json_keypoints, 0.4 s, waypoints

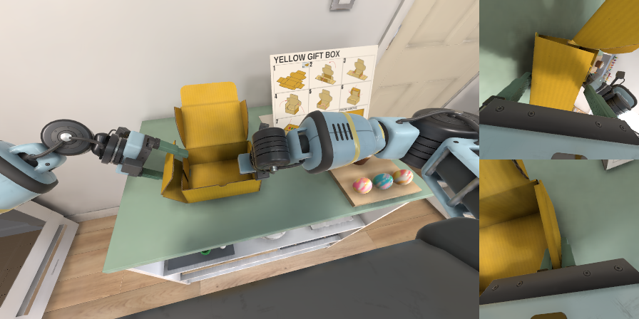R 507 -126 24, 43 0 -90, -4 -100 -1, 10. L 515 102 96, 0 -77 -63, -2 -63 77, 103. Base. Head -12 50. Camera 206 -16 453, 63 -13 -77, -21 -98 0
{"right": {"points": [455.9, -125.7, 131.9, 508.0, -111.5, 23.8, 506.8, -141.1, 23.4]}, "left": {"points": [515.6, 195.1, 171.8, 514.5, 63.3, 143.3, 516.5, 141.3, 48.2]}, "base": [0.0, 0.0, 0.000], "head": [-0.209, 0.872]}

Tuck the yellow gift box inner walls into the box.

{"right": {"points": [455.4, -126.3, 126.8, 509.7, -112.6, 19.7, 508.5, -141.2, 19.3]}, "left": {"points": [516.1, 177.6, 174.0, 515.4, 45.8, 155.7, 517.4, 109.3, 59.8]}, "base": [0.7, -0.6, -0.001], "head": [-0.212, 0.871]}
